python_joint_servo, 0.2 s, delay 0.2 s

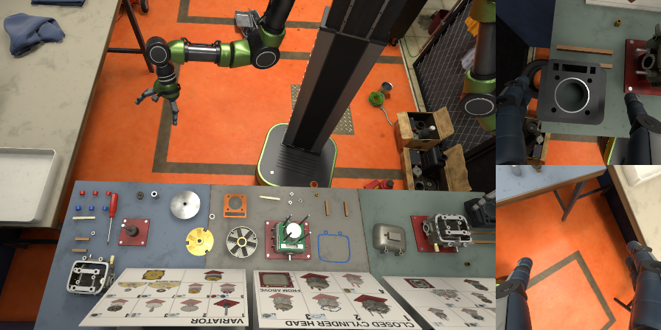R joints 62 6 97 28 -107 32, 363 -612 188, 34 -38 -86, -14 -92 36, 126, tips 0 -75 146, 12 74 147, -12 74 147. L joints 77 24 54 40 -104 19, 315 686 102, 45 13 -88, 28 -96 0, 126, tips 0 75 145, 12 -74 147, -12 -74 147. Torso joints 792. Base. Camera 861 -149 1080, -40 -8 -91, -29 96 4
right.servo_j([1.085, 0.108, 1.689, 0.488, -1.875, 0.553])
right.gripper.move(0.126)
right.move_thumb(0.000, -0.075, 0.146)
right.move_index(0.012, 0.074, 0.147)
right.move_middle(-0.012, 0.074, 0.147)
left.servo_j([1.349, 0.424, 0.938, 0.699, -1.815, 0.333])
left.gripper.move(0.126)
left.move_thumb(0.000, 0.075, 0.145)
left.move_index(0.012, -0.074, 0.147)
left.move_middle(-0.012, -0.074, 0.147)
torso.move(0.792)
base.move(0.000, 0.000, 0.000)

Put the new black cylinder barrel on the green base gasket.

left.servo_j([1.351, 0.542, 0.629, 0.673, -1.671, 0.206])
left.move_index(0.012, -0.074, 0.146)
